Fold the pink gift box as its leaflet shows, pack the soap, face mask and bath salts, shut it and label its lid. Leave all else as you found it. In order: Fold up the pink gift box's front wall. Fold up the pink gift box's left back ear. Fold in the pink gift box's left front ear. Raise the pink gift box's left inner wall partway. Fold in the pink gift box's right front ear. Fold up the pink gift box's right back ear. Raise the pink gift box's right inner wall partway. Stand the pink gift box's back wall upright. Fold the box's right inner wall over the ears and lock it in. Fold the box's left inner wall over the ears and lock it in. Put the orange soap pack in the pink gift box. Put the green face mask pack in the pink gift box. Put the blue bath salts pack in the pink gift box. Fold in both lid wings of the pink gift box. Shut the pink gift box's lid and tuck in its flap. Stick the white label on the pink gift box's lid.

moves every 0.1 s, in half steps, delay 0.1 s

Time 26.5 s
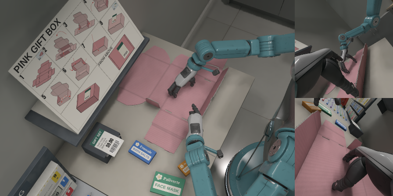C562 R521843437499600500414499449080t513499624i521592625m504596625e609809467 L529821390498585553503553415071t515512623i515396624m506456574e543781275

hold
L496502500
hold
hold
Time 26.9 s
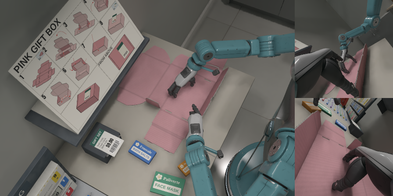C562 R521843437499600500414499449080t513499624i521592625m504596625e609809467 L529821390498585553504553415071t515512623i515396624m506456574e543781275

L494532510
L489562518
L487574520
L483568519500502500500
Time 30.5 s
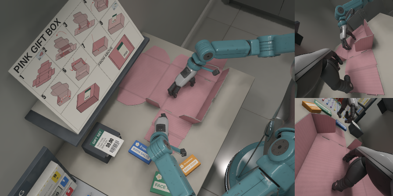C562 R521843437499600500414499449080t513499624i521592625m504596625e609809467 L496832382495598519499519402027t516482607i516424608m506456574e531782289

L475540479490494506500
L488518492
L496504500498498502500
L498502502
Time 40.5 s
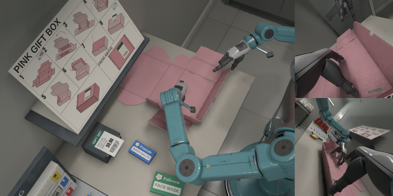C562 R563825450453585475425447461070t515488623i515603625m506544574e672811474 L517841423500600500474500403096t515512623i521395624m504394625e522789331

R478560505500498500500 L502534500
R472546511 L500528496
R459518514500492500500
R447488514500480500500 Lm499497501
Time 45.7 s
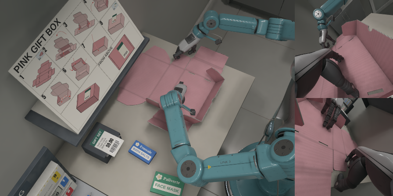C562 R523847484484599503412488453028t516517607i516577607m506544574e620803483 L517844424500600503474503403096t515513623i521395624m504392625e524791331

R492506490 Lt499492503
R491506486t500499500
R491506486502500500500
R492498490510500494500
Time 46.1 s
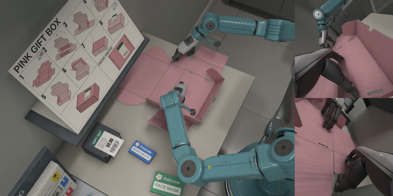C562 R522847482485599504412488453029t515517607i516577607m506544574e619803482 L517844424500600503474503403096t515513622i521395624m504393625e524791331

R492488490518500489500 Lt499492503m500510502
R490478490527500485500t503501499
R490476488531500483500 Lt499491503m500511502
R489476486533502481500t503502499
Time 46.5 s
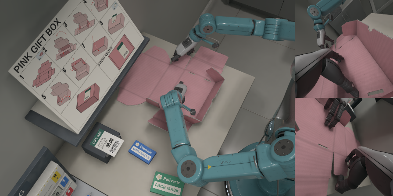C562 R521844481493598520412503452030t514515607i516577607m506544574e616801483 L517844424500600503474503403096t515513623i521395624m504393625e524791331

R489478484529502483500 Lt500492502
R494486494506500496500t503503498
R504498506482500509500
R509506516467500517500t503503498 Lm501512502
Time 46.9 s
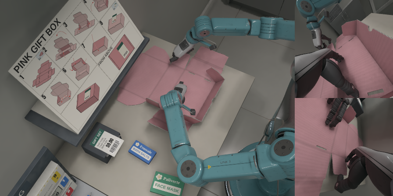C562 R521840481499595531413514453029t515517607i516577607m506544574e611798482 L517844424500600503474503403096t515513623i521395624m504393625e524791331

R509506518465500521500 Lt500491502
R509504520467500521500t501500500
R509508520469500519500t499498501
R505528514480500511500t498498501
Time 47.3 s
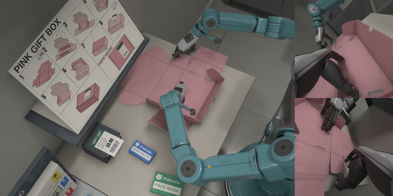C562 R523841483485599506413490453027t518519606i516577607m506544574e619801484 L517844424500600503474503403096t515513622i521395624m504393625e524791331

R502544504 Lt499490503m501513502
R492532492
R489510484500500500500
R487498481490498502500
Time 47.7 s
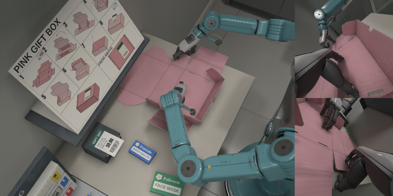C562 R522847483482598500413484453028t516517607i516577607m506544574e620804483 L517844424500600503474503403096t515513623i521395624m504393625e524791331

R487490481480496503500 Lm501513502
R487470481484492501500
R485452477494490498500 Lm501513502
R479444467500490498500 Lt500490503
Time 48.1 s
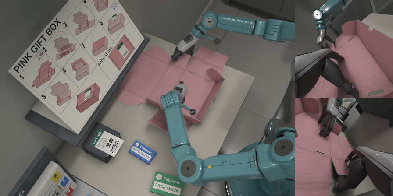C562 R520842479481598490415479452029t516517607i516577607m506544574e618803482 L517844424500600503474503403096t515513623i521395624m504393625e524791331

R474450455500490500500
R466466445500490500500 Lm501514503
R462482439500492500500
R462504437500492498500
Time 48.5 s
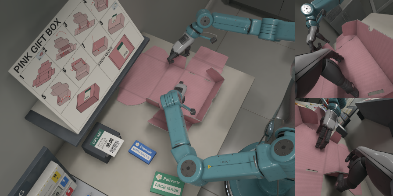C562 R515833468482598489419479446029t516517607i516577607m506544574e612800481 L517843424500600503474503403096t515512623i521395624m504393625e524791331

R464522441500490498500
R470538451500492500500t501500499
R477542463500494502500
R485538475500496500500 Lm500515502
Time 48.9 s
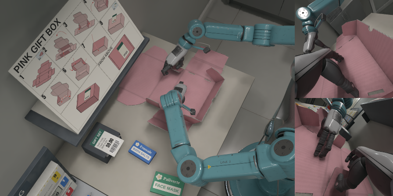C562 R508838456483598488422479441028t516517607i516577607m506544574e604800474 L517843424500600503474503403096t515512623i521395624m504393625e524791331

R492522488
R504484496
R516446505t499499500
R526426511
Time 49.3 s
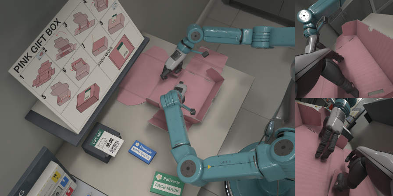C562 R508838454484598488423479440028t517517606i516577607m506544574e603801472 L517843424500600503474503403096t515512623i521395624m504393625e524791331

R533426517498500502500
R547442532496500504500
R562458546496502504500 Lm501515502
R572470557494502504500
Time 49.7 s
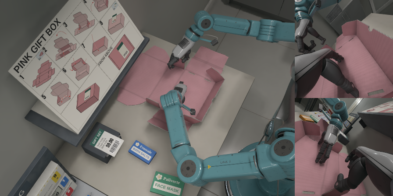C562 R517824459481597487423477440029t516517607i516577607m506544574e609800479 L517843424500600503474503404096t515512623i521395624m504393625e524791331

R576478561494502506500
R574486561496504506500
R572494557498504504500
R564510550502506500500 Lm501516502
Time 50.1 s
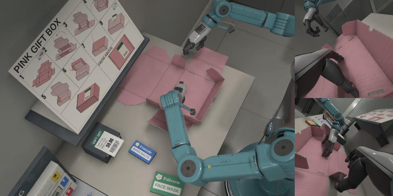C562 R533819471476596484423472443029t516517607i516577607m506544574e626801488 L517843424500600503474503403096t515512623i521395624m504393625e524791331

R556526546506508496500
R549544540508510494500
R545556538510510492500
R543562536512512490500
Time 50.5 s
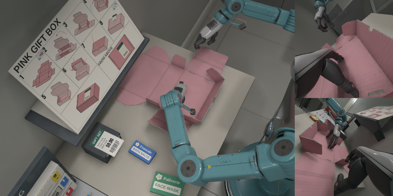C562 R545825481478597490419476447029t516517607i516577607m506544574e640802491 L517843424500600503474503403096t515512623i521395624m504393625e524791331

R541562534514512491500
R539556532514510493500
R533548527512510492500
R517530517
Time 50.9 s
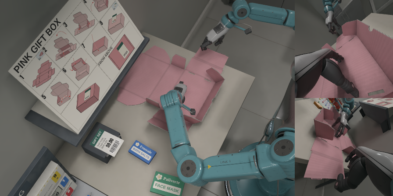C562 R554837489483599502413486452029t516517607i516577607m506544574e650802491 L517843424500600503474503403096t515512623i521395624m504393625e524791331

Lt499491502
hold
hold
R502520502482498509500
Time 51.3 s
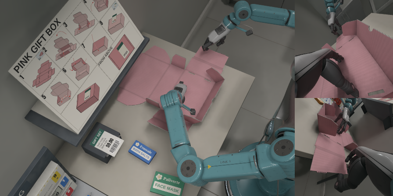C562 R556840490484599504412488453029t516517607i516577607m506544574e653802491 L517843424500600503474503403096t515512623i521395624m504393625e524791331

R502536506467496519500
R500536506475498515500
R498526500490498506500
R498522498
